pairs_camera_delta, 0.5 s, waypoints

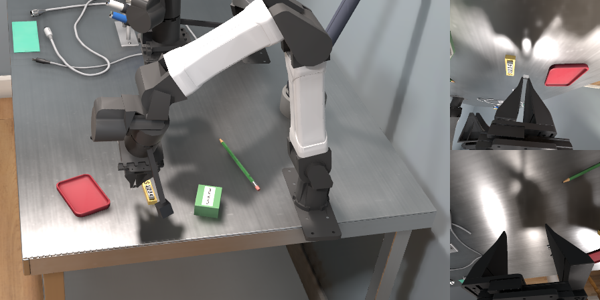R -82 -160 1571, -6 79 62, 22 61 -76, 75. L -165 60 1375, -29 36 89, -94 6 -33, 9. Camera 939, 9 -79 -61

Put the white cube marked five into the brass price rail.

R: position x=+0 y=+0 z=+0 rotation rx=+0.0 ry=+0.0 rz=+0.0 | L: position x=+29 y=+11 z=-4 rotation rx=-4.8 ry=-0.7 rz=-0.2 grip=-9
